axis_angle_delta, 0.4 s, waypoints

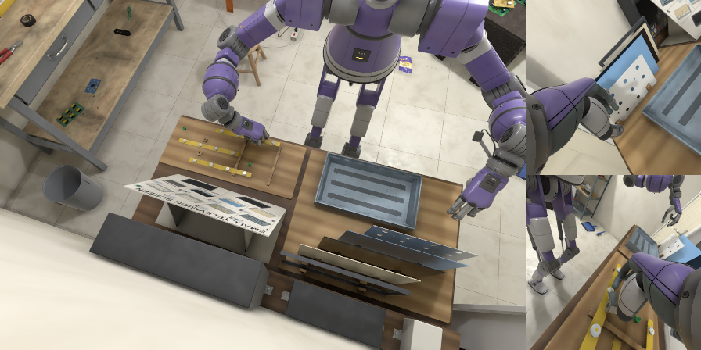R 358 -278 890, 3 4 -100, -11 99 4, 2, tips 18 34 106, 19 57 108, 6 45 64, -10 42 57. L 462 360 1015, 20 0 -98, -92 34 -19, 30, tips 15 -25 124, 23 -70 126, 7 -70 125, -10 -40 67. Camera 836 -28 1853, -34 -18 -92, -31 95 -7

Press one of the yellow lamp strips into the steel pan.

right position: 3.1 12.5 3.0; rotation: 0.03 -0.99 -0.12 14.3; gripper: 0.0; thumb: 0.0 0.4 -0.2; index: 0.1 -0.6 -0.3; middle: 0.0 0.0 0.0; ring: 0.0 0.0 0.0
left position: 0.0 0.0 0.0; gripper: 3.0; thumb: 0.0 0.0 0.0; index: 0.0 0.0 -0.1; middle: 0.0 0.0 0.0; ring: 0.0 0.0 0.0
